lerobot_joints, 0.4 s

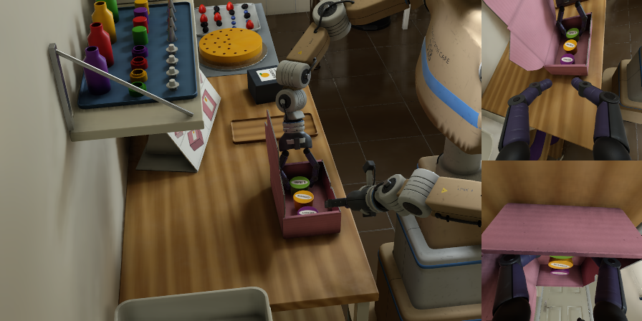R joints 72 13 -107 62 -43 12 -41, 433 -66 33, -1 45 -89, -100 -3 0, 46, tips 0 -31 146, 0 32 146. L joints 38 69 -61 120 -31 -3 127, 375 206 173, 37 -69 -62, -93 -23 -30, 31, tips 0 24 146, 0 -24 146. Torso joints 587. Base. Camera 660 1454 1237, -4 -81 -59, -99 9 -6
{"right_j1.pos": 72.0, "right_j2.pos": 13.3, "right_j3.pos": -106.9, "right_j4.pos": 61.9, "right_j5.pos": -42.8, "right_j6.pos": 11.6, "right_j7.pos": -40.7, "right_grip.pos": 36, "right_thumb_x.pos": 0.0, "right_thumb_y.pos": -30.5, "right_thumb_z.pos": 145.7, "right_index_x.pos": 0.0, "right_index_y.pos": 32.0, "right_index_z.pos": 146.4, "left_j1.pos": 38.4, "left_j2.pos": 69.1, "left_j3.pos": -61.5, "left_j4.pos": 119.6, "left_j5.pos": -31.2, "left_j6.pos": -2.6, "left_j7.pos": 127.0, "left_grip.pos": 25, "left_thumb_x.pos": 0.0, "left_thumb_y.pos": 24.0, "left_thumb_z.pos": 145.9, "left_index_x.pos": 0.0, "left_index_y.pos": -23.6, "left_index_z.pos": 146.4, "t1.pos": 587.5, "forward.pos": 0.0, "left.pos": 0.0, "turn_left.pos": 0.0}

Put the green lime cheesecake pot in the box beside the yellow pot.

{"right_j1.pos": 71.9, "right_j2.pos": 13.3, "right_j3.pos": -106.9, "right_j4.pos": 61.8, "right_j5.pos": -42.8, "right_j6.pos": 11.7, "right_j7.pos": -40.8, "right_grip.pos": 38, "right_thumb_x.pos": 0.0, "right_thumb_y.pos": -32.7, "right_thumb_z.pos": 145.7, "right_index_x.pos": 0.0, "right_index_y.pos": 34.1, "right_index_z.pos": 146.4, "left_j1.pos": 38.4, "left_j2.pos": 69.1, "left_j3.pos": -61.5, "left_j4.pos": 119.6, "left_j5.pos": -31.2, "left_j6.pos": -2.7, "left_j7.pos": 127.0, "left_grip.pos": 25, "left_thumb_x.pos": 0.0, "left_thumb_y.pos": 24.2, "left_thumb_z.pos": 146.4, "left_index_x.pos": 0.0, "left_index_y.pos": -23.6, "left_index_z.pos": 146.5, "t1.pos": 587.5, "forward.pos": 0.0, "left.pos": 0.0, "turn_left.pos": 0.0}
